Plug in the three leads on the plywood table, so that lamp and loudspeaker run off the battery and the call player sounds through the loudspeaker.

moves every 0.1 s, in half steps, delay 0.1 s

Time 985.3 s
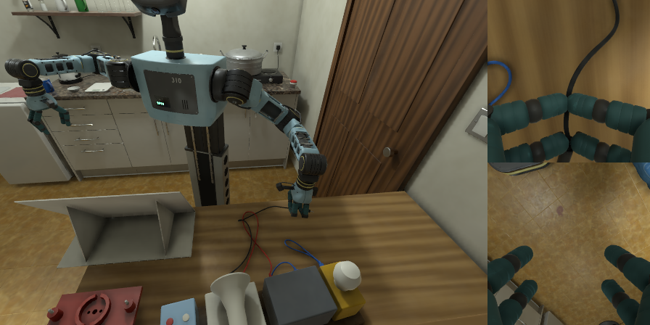C537 R308608448499600500452499412064t519460631i519540631m481540631r481461631e335564518 L548655382491600501506500600000t519505610i519492610m481492609r481510609e548603459

L354480444500544500500
L352482442500544500500
L355486438500542502500
L357488437500542502500
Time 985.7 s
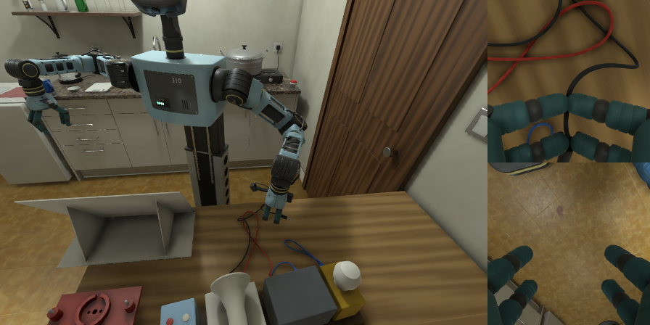C537 R308608447499600500452499412064t519460631i519540631m481540631r481461631e335564518 L525652374492600503528499596000t519505610i519492610m481492609r481509609e551603447

L364492430500542502500
L369496424498542500500
L372500417498542500500
L375502411498544500500
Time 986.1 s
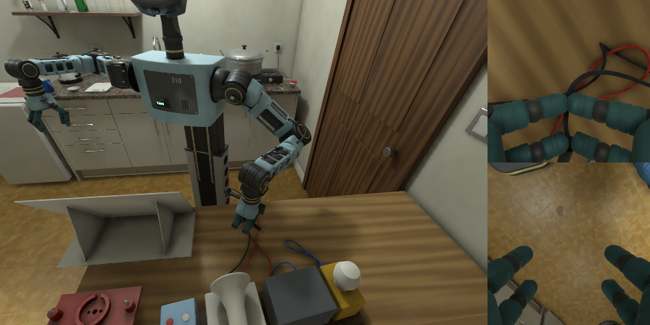C537 R308608447499600500452500412064t519460631i519540631m481540631r481461631e335564518 L504652363493600506549498587000t519505610i519492610m481493609r481509609e550604426

L375504407498544500500
L373506405498544500500
L373512407496544499500
L373520411496544499500
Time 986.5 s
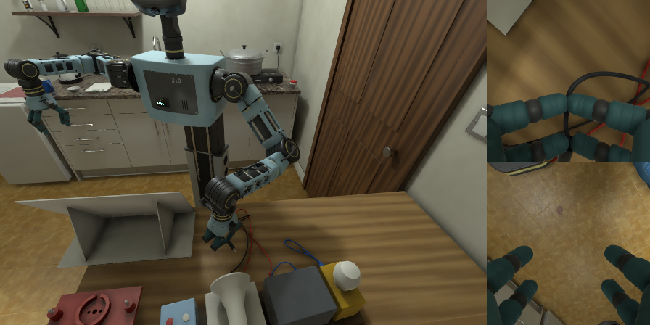C537 R308609447499600500452500412064t519460631i519540631m481540631r481461631e335564518 L485653349495600507567498574000t519505610i519492610m481493609r481509609e537609406

L376530417496542499500
L383540422496540499500
L401544426496536499500
L422546431496530499500
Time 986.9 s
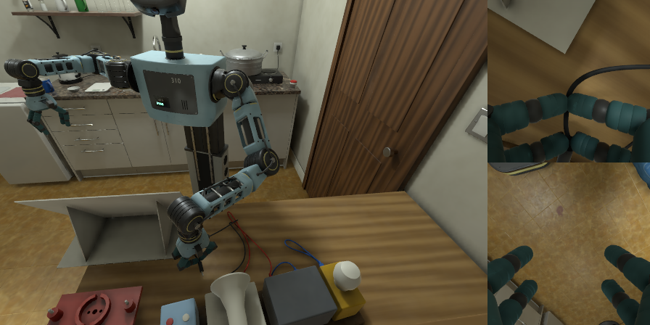C537 R308609447499600500452500412064t519460631i519540631m481540631r481461631e335564518 L466658336497600508582497557000t519505610i519492610m481493609r481509609e518609392

L452540439496520501500
L475534448496512501500
L493524459
L502518472
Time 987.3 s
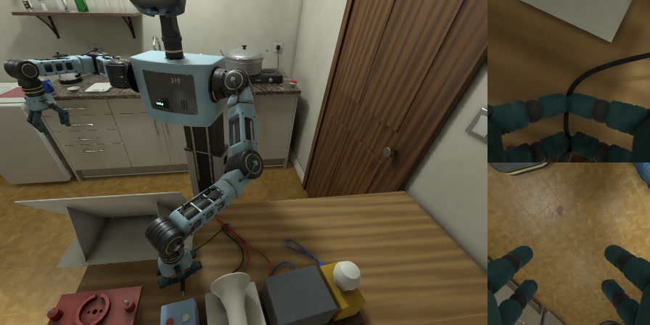C537 R308609447499600500452500412064t519460631i519540631m481540631r481461631e335564518 L458664327498600508588498548000t519505610i519492610m481493609r481509609e504606385

L504510482
hold
hold
hold
